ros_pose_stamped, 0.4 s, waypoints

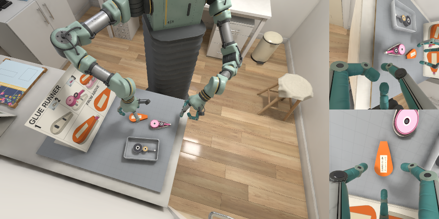R 431 -348 73, 0 1 -100, 73 -68 0, 85, tips 0 -51 147, 44 26 147, -43 25 146. L 521 -92 88, 10 -66 -75, 11 -74 67, 9, tips 0 0 147, 16 -9 108, -16 -9 108. Base. Camera 864 -320 859, -46 16 -87, 29 96 3
right_pose: {position: {x: 0.4311, y: -0.3482, z: 0.0726}, orientation: {x: -0.917, y: -0.399, z: -0.001, w: 0.003}}
right_gripper: {position: 0.0849}
right_thumb: {thumb_x: 0.0000, thumb_y: -0.0505, thumb_z: 0.1468}
right_index: {index_x: 0.0438, index_y: 0.0255, index_z: 0.1465}
right_middle: {middle_x: -0.0434, middle_y: 0.0250, middle_z: 0.1464}
left_pose: {position: {x: 0.5209, y: -0.0924, z: 0.0877}, orientation: {x: 0.931, y: 0.072, z: 0.027, w: 0.356}}
left_gripper: {position: 0.0088}
left_thumb: {thumb_x: 0.0000, thumb_y: 0.0000, thumb_z: 0.1469}
left_index: {index_x: 0.0162, index_y: -0.0092, index_z: 0.1079}
left_middle: {middle_x: -0.0160, middle_y: -0.0091, middle_z: 0.1079}
base: {forward: 0.0000, left: 0.0000, turn_left: 0.000}

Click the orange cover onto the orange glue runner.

right_pose: {position: {x: 0.4314, y: -0.3486, z: 0.0331}, orientation: {x: -0.917, y: -0.398, z: -0.002, w: -0.001}}
right_gripper: {position: 0.0691}
right_thumb: {thumb_x: 0.0000, thumb_y: -0.0417, thumb_z: 0.1468}
right_index: {index_x: 0.0370, index_y: 0.0214, index_z: 0.1465}
right_middle: {middle_x: -0.0358, middle_y: 0.0209, middle_z: 0.1464}
left_pose: {position: {x: 0.5213, y: -0.0925, z: 0.0875}, orientation: {x: 0.931, y: 0.068, z: 0.027, w: 0.357}}
left_gripper: {position: 0.0086}
left_thumb: {thumb_x: 0.0000, thumb_y: -0.0005, thumb_z: 0.1467}
left_index: {index_x: 0.0158, index_y: -0.0087, index_z: 0.1086}
left_middle: {middle_x: -0.0165, middle_y: -0.0094, middle_z: 0.1087}
base: {forward: 0.0001, left: 0.0003, turn_left: 0.001}
